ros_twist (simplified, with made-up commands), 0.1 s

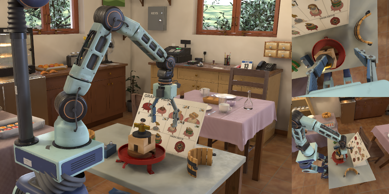R 463 -143 220, 0 0 -100, 3 -100 0, 104. Base. Camera -727 -914 674, 78 58 -23, 60 -80 1

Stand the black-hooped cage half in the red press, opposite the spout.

twist: {linear: {x: 0.084, y: -0.180, z: -0.098}, angular: {x: 0.04, y: 0.02, z: -0.02}}
gripper: {position: 0.104}
cmd_vel: {linear: {x: 0.000, y: 0.000}, angular: {z: 0.00}}
